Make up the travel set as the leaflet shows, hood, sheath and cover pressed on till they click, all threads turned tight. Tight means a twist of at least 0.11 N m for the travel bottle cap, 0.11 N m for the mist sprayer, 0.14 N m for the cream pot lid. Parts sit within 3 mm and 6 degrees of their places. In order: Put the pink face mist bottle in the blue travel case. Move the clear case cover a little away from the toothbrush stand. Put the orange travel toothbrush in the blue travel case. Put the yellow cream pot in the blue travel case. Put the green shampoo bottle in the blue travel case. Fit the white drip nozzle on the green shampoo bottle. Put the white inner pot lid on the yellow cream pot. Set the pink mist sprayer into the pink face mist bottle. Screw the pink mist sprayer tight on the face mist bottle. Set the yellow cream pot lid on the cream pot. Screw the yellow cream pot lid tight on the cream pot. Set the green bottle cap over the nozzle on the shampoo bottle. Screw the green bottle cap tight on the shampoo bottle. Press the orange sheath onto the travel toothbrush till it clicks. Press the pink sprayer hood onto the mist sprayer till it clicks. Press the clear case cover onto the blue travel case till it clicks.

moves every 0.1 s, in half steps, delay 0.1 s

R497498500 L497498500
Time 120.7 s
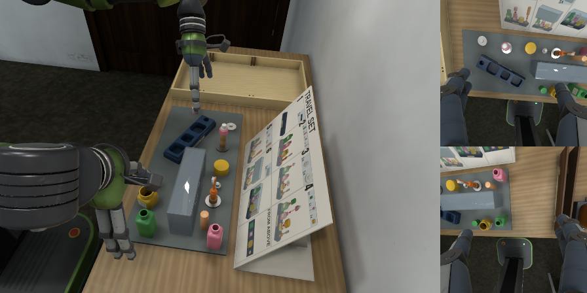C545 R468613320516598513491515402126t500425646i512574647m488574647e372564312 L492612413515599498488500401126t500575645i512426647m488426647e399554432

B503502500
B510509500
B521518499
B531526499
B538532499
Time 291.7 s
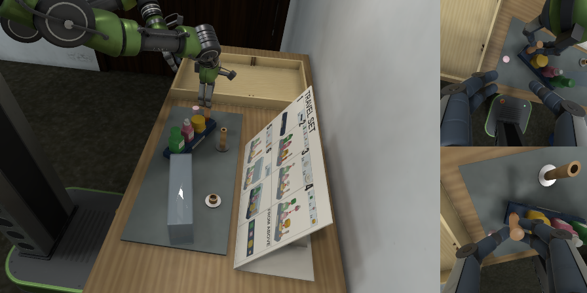C545 R496649447498600492477492403009t500488643i512516646m488513645e428557390 L468626465539590484509478403046t500532645i512469647m488469647e368589453

R494500495t500497501i500502500m500502500 Lm500502500
Rt500497500i500503500m500503500 Lt500488497i500509498m500509498
R497496497t500497500m500503500 Lt500495499i500504499m500504499
R497482497i500502500m500503500 Lt500501500i500500501m500501500
R497468497t500498500i500501500m500503500 L498502499i500497501m500497501
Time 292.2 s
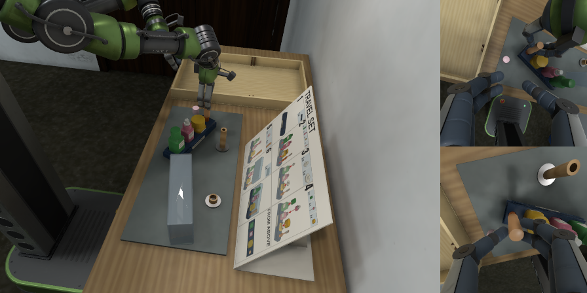C545 R496649446497600492477491403018t500483644i512519646m488516645e426560389 L468626465539590484509478403029t500522644i512477646m488477646e368589453

R495454491501500498500t500497501m500503501 L510524498506504505500t500504501
R490448481503500497500t500496501i500501501m500503501 L524554496511510512500
R484452463504502493500 L542592493519516524500
R477462443505502491500 L557622490525520533500
R468472419506502487500m500501500 L569640489531520541500
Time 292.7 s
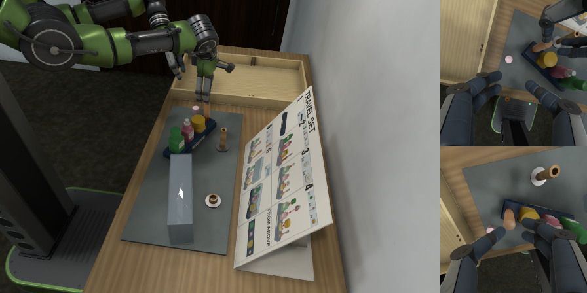C545 R494640443500600493477494403024t500479645i512521647m488520646e420567384 L472636465531594488505485401036t500527645i512474647m488474646e372590456

R459476399508502484500t500499501 L569642489533520545500
R448478372511502478500 L559622489528516541500
R440476350512504473500m500501500 L543592492522512533500
R433476333512504473500 L524556493513508521500
R429476328510506472500
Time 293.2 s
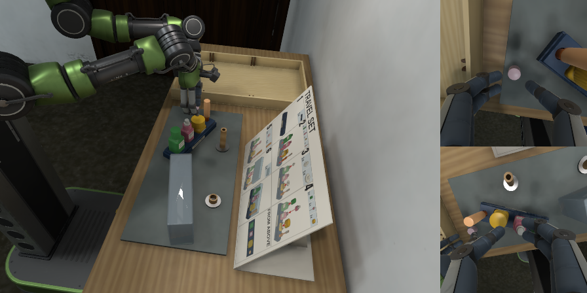C545 R486636420513599500475503403026t500478646i512521647m488521646e399584367 L484661464503600504494504400036t500527645i512474647m488474646e398589463

R428478327509506474500
R428478327506506474500
R430480326503506477500
R433482326502506481500
R433484326501506483500
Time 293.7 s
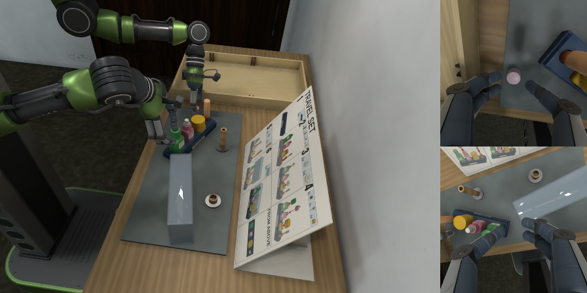C545 R472631386531595505473514405026t500478646i512521647m488521646e369591351 L485663464500600506493506400036t500527645i512474647m488474646e403588464

R433484326501508486500
R432484328500508487500
R434484329500508490500
R435484330501508493500
R437486334504508495500
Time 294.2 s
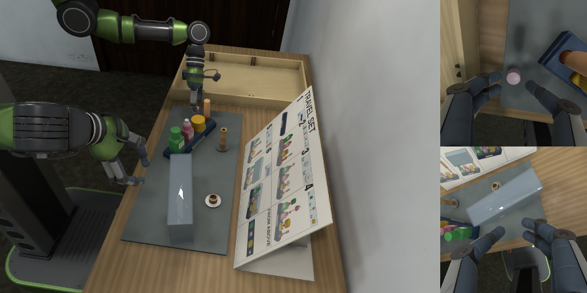C545 R459627351540592505470518406026t500478646i512521647m488521646e350589355 L485663464500600506493506400036t500527645i512474647m488474646e403588464

R446488357
R458492388504506498500
R473496429
hold
hold
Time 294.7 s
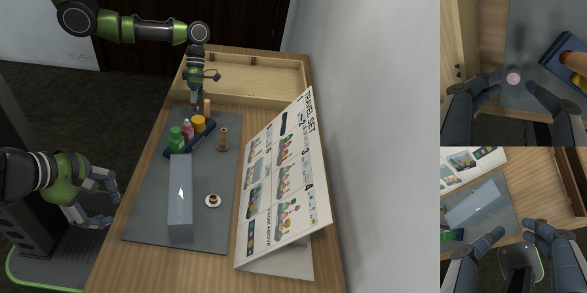C545 R451625327542591506467522408026t500478646i512521647m488521646e354589361 L485663463500600506493506400036t500527645i512474647m488474646e403588464

R495500496
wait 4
L498500499
hold
hold
L500514500t500498500i500502500m500501500
L500526500t500489497i500509498m500508498
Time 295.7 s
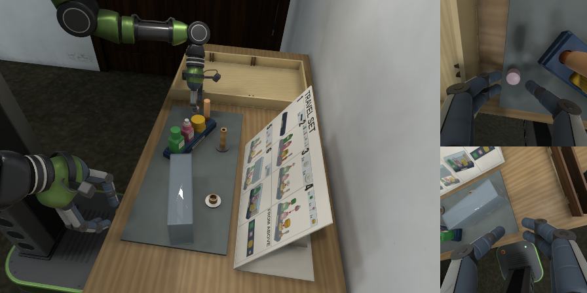C545 R450626326542591506466521408026t500478646i512521647m488521646e355589361 L485663463500600506493506400036t500527645i512474647m488474646e403588464

L500534500t500497500i500502500m500502500
L500532500t500489497i500510498m500510498
Lt500503502i500498501m500499501
L499510502
Lt500506502
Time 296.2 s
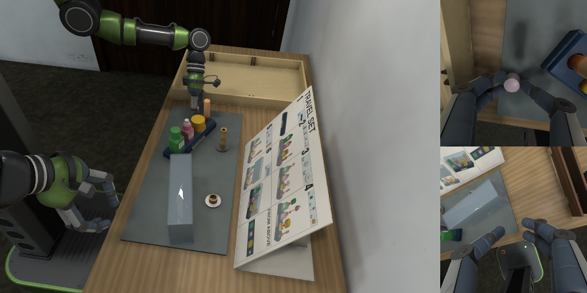C545 R450626326542591506466521408026t500478646i512521647m488521646e355589361 L485669463500600506493506400020t500518644i512481646m488481645e405588464

hold
hold
hold
Lt500495500i500505500m500505500
L498498499500498500500
Lt500494500i500505500m500505500
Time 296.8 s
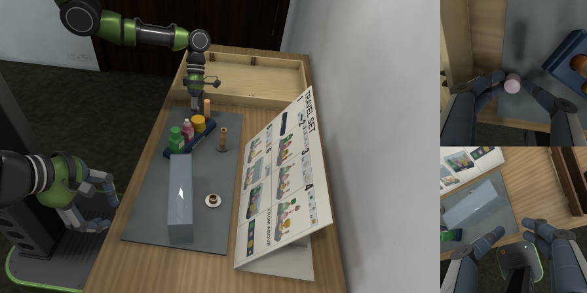C545 R450626326542591506466521408026t500478646i512521647m488521646e355589361 L485670464500600506493506400025t500522646i512479647m488479647e405588464

L498498499500500500500t500494500i500505500m500505500
Lt500497500i500505500m500505500
L497496500t500498499i500501499m500501499
L498482499t500494497i500504498m500504498
L498464490t500490495i500506497m500506497
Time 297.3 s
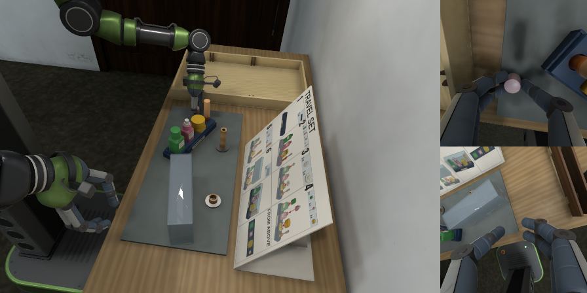C545 R450626326542591506466521408026t500478646i512521647m488521646e355589361 L485669463500600506493506400019t500518646i512483647m488483647e405588464

L497442466t500488495i500508497m500508497
L491424438t500490496m500509497
L488414410t500493498i500507498m500508498
L485408389t500494498i500506498m500507498
L487408378t500492498i500507498m500508498
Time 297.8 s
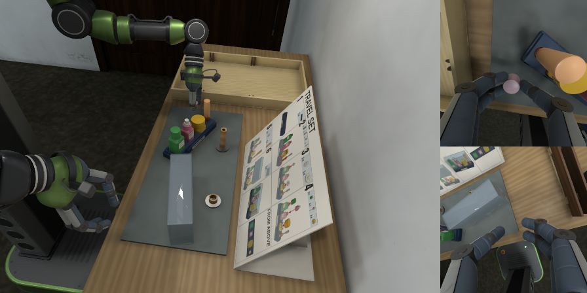C545 R450626326542591505466521408026t500478646i512521647m488521646e355589361 L484656453501600506493506400016t500516645i512484646m488483646e400589462

L483412372t500491497m500508497
L485420371t500490497i500508498m500509497
L485434376
L487462399
L490488427
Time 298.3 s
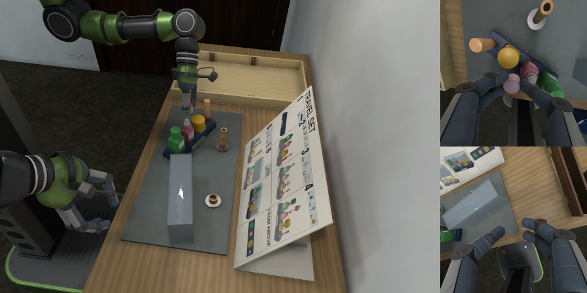C545 R450626326542591506466521408026t500478646i512521647m488521646e355589361 L482641428501600507493507400016t500516645i512484647m488483646e398589458

L495502459
L497504482
hold
hold
hold
L499502502
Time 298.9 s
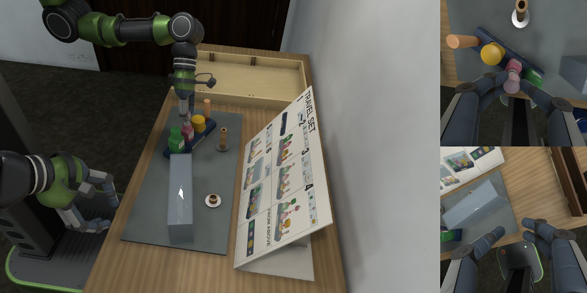C545 R450626326542591506466521408026t500478646i512521647m488521646e355589361 L481640421500600506493506400016t500516645i512484647m488483646e398589456

L497506503
L499510504
L498512506501500498500
L499510504
L497510503
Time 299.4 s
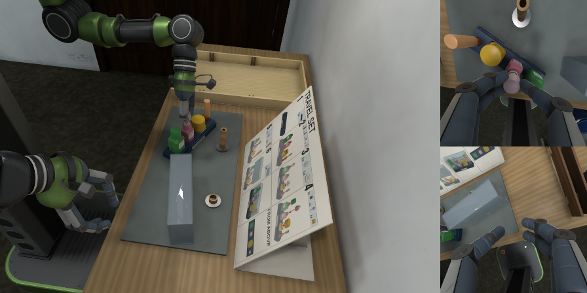C545 R450626326542591506466521408026t500478646i512521647m488521646e355589361 L481642421501600506493506400016t500516645i512484647m488483646e398589456

L497510500
L497512500
L497514500
L499514502
L499514502
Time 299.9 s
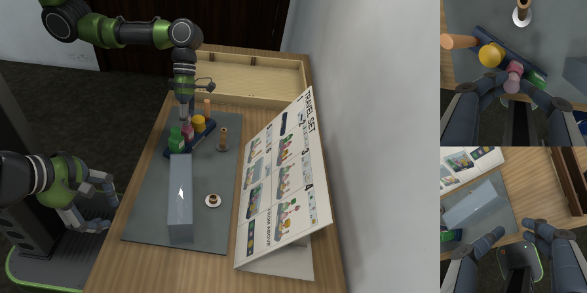C545 R450626326542591506466521408026t500478646i512521647m488521646e355589361 L481645422501600507493507400016t500516645i512484647m488483646e398589456

L499514502
L499514502
L497510500
hold
L497502500
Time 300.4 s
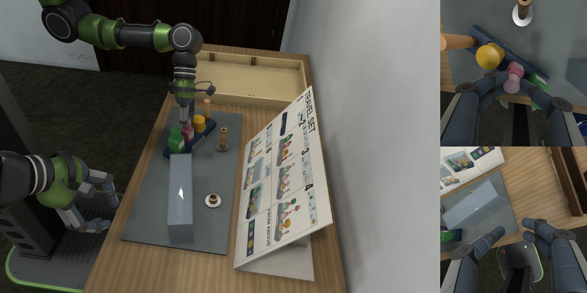C545 R450626326542591506466521408026t500478646i512521647m488521646e355589361 L481647422501600507493507400016t500516645i512484647m488483646e398589456

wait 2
L499504502t500488495i500510496m500511496
L499506502t500479491i500517493m500518493
L499510502t500474486i500522490m500522490
L497516500m500523490
L497520500
L499524502
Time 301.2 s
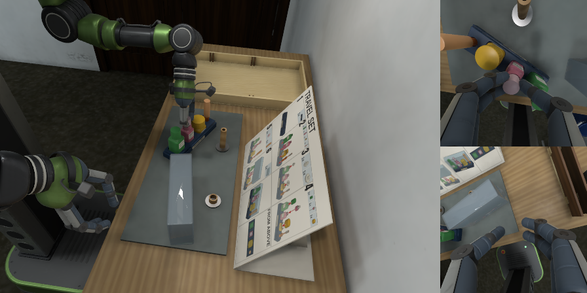C545 R450626326542591506466521408026t500478646i512521647m488521646e355589361 L481648422501600507493507400014t500515644i512485646m488483646e398589456

L497522503
L497522503t500475487m500522491
hold
hold
L497512503t500481491i500516494m500517494
L497504503t500493497i500506498m500506498
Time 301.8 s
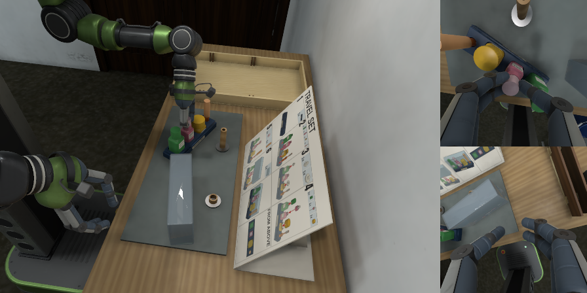C545 R450626326542591506466521408026t500478646i512521647m488521646e355589361 L481649421502600507493507400013t500514643i512485645m488483646e398589456

L497502503t500501500i500499500m500499500
Lt500502500i500498500m500498500
Lt500503500i500497500m500497500
L496500502t500503500i500496500m500497500
L496486502t500514501i500486500m500488500
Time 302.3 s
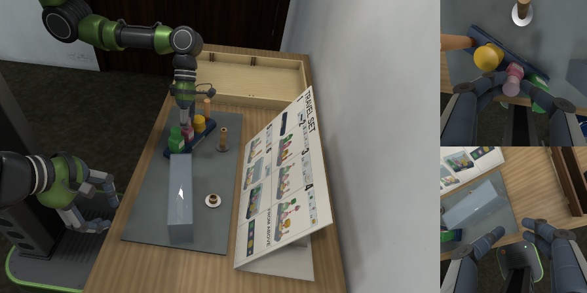C545 R450626326541591506466521408026t500478646i512521647m488521646e355589361 L481649422501600507493507400020t500518644i512482646m488480646e398589456

L497470497498502499500t500523502i500479501m500480501
L497454479496514492500t500525502i500476501m500478501
L497448453492532481500m500484500
L496458417490558465500
L496474385484578456500
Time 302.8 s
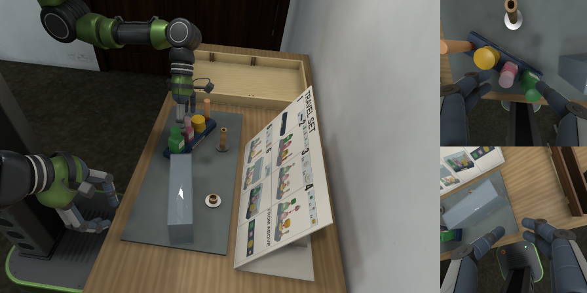C545 R450626326542591506466521408026t500478646i512521647m488521646e355589361 L481642417507600504483505402071t500545646i512457647m488456647e397589456

L497492363486594455500
L498500351488602461500
L500506342496606476500
L500510342505606491500
L504510348513600506500
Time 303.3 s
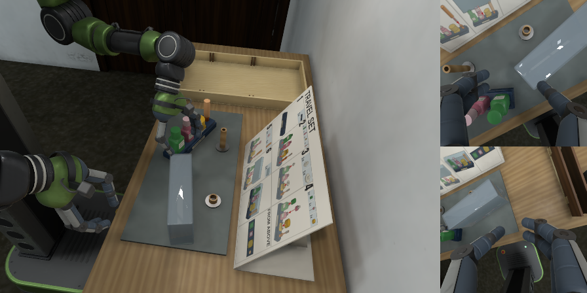C545 R450625326542591505466521408026t500478646i512521647m488521646e355589361 L481641389528595484427510432075t500546646i512455647m488454647e400588451

L505510359520594517500
L503506380521580522500
L501504405518564522500
L497500441512542517500
L496498471507524511500
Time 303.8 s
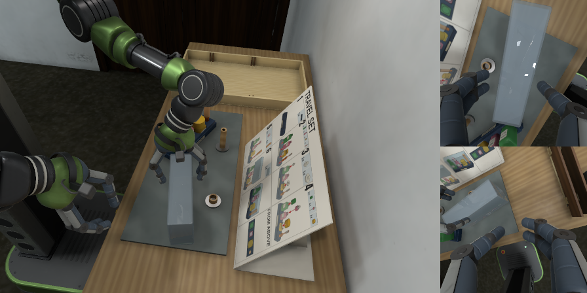C545 R450626326542591506466521408026t500478646i512521647m488521646e355589361 L482644363508598485401505484075t500546646i512455647m488454647e425573428

hold
hold
hold
hold
L502518504
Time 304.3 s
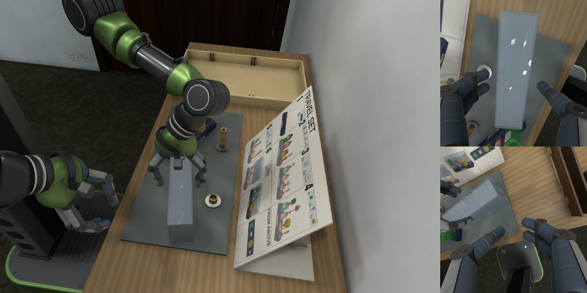C545 R450626326542591506466521408026t500478646i512521647m488521646e354589362 L482643360503599486400502492075t500546646i512455647m488454647e431567421

L502534507t500492499i500506500m500506500
L502544507t500497500i500503500m500503500
L501538506t500491499i500508500m500508500
L499524502t500501500i500501500m500501500
Lt500502500i500499500
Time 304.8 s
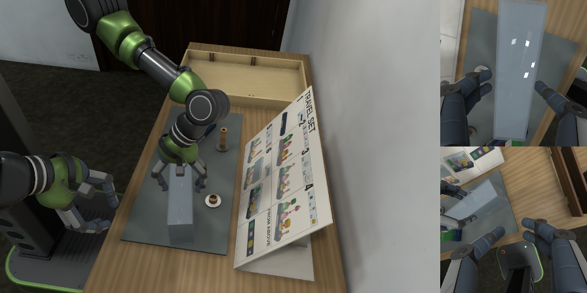C545 R450626326542591506466521408026t500478646i512521647m488521646e355589361 L482650361503599486400502492063t500540645i512460647m488460647e434564420

Lt500504500m500498500
Lt500502500
L497500503
hold
Lt500495500i500505500m500505500
hold
Lt500495500i500505500m500505500
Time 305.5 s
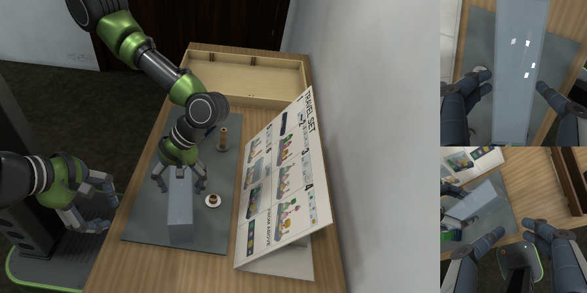C545 R450626326542591506466521408026t500478646i512521647m488521646e355589361 L482651361503599486400502492066t500542645i512459647m488459647e434563419

Lt500495500i500505500m500505500
Lt500501500i500505500m500505500
Lt500499500i500501500m500501500
L499488504500496500500t500493499i500504499m500504499
L498472506500494500500t500486498i500507499m500507499
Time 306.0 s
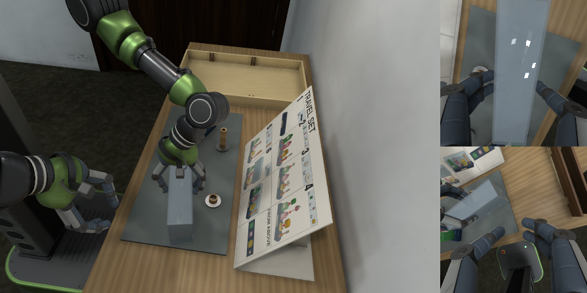C545 R450626326542591506466521408026t500478646i512521647m488521646e355589361 L482651361503599486400502492058t500539646i512464647m488465647e434563419

L499454520500480500500t500482497i500511498m500511498
L498440543501456498500t500484497i500512498m500512498
L498430566501432498500t500484497i500513498m500513498
L495424584500412500500
L497422596498400499500
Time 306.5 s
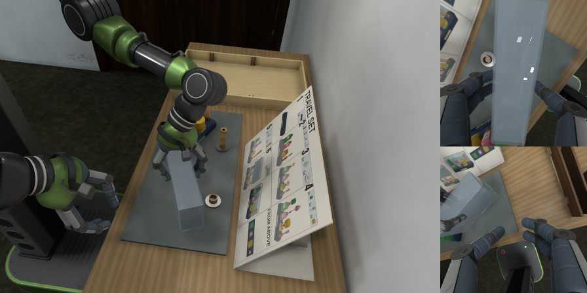C545 R450626326542591506466521408026t500478646i512521647m488521646e355589361 L483641368507599488406503466055t500536645i512464647m488464647e426573428

L496424600497392500500
L497428601499390502500
L497432601499388502500
L497434601500390500500
L497438598500390500500
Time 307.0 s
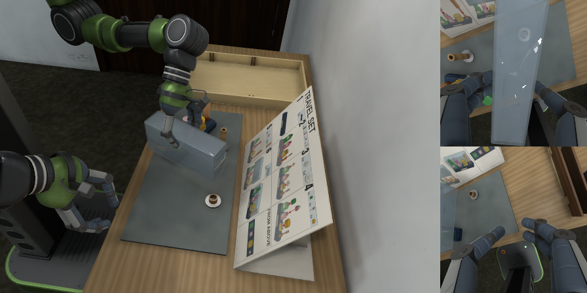C545 R450626326542591506466521408026t500478646i512521647m488521646e355589361 L483627388513599496454502411055t500536645i512464647m488465647e410585445

L497442598500390500500
L498446600500388500500
L498452600500388500500
L500458598500388500500
L500468598501390498500
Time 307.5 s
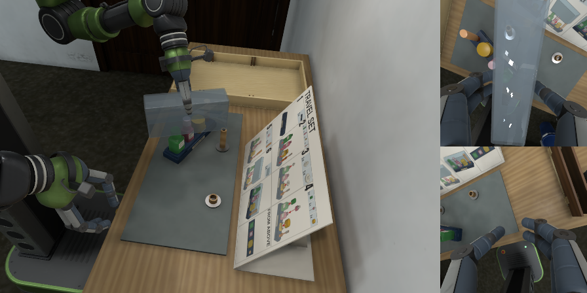C545 R450626326542591506466521408026t500478646i512521647m488521646e355589361 L483616408512599506530503405055t500536645i512464647m488465647e397589453

L501484597501394498500
L501504584501406498500
L499530561501432498500
L499538536501460498500
L497532516
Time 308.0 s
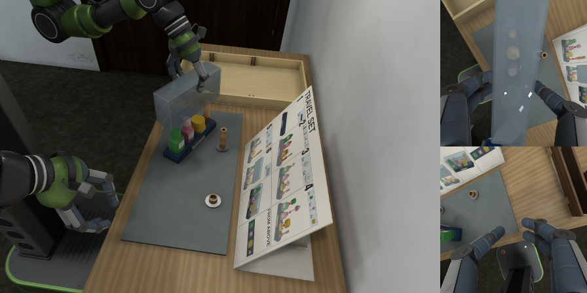C545 R450626326542591506466521408026t500478646i512521647m488521646e355589361 L483616425506599512581502442055t500536645i512464647m488465647e391590457

L499516507500492500500
L499506502500498500500
hold
L497498500
hold
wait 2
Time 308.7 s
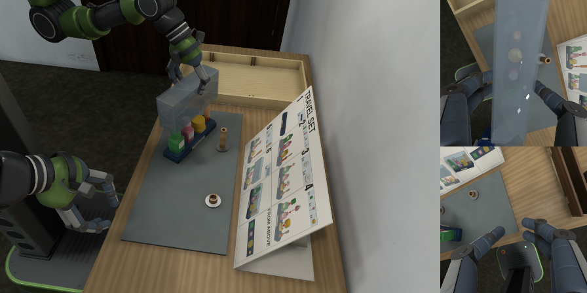C545 R450626326542591506466521408026t500478646i512521647m488521646e355589361 L483619426505599513584503446055t500536645i512464647m488465647e389590457

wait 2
L496510502
L497526503500498500500
L497548503
L497564503
L497576500
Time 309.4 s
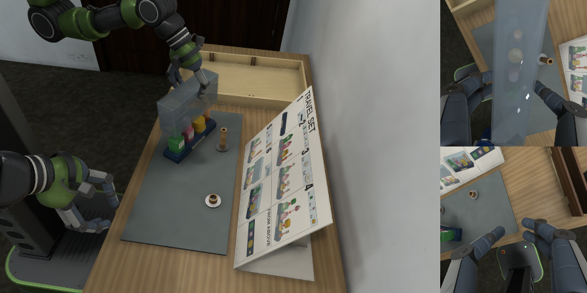C545 R450626326542591506466521408026t500478646i512521647m488521646e355589361 L483624426505599513584503446055t500536645i512464647m488465647e388590458

L497582500
L497580500
L497572500
L497548500
hold
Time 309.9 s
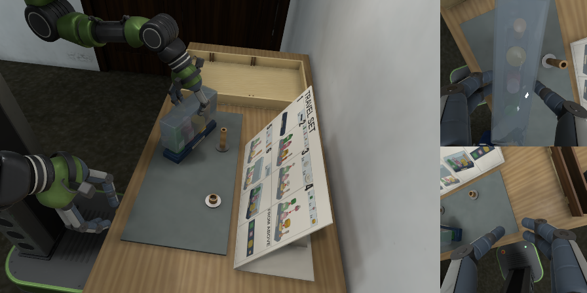C545 R450626326542591506466521408026t500478646i512521647m488521646e355589361 L483640426505599513584503447055t500536645i512464647m488465647e385591459

hold
hold
hold
L499500502
L499502502
L499504502
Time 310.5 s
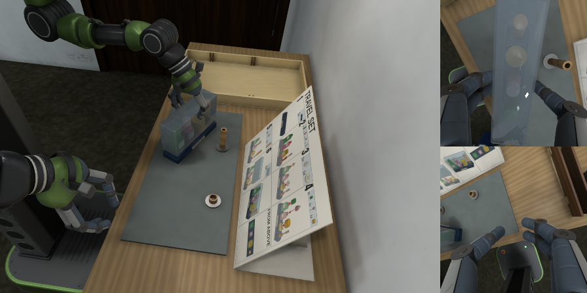C545 R450626326542591506466521408026t500478646i512521647m488521646e355589361 L483642426505599513584503446055t500536645i512464647m488465647e385591459

L500504500
L500506500
L500508500
L499512502
L497512500
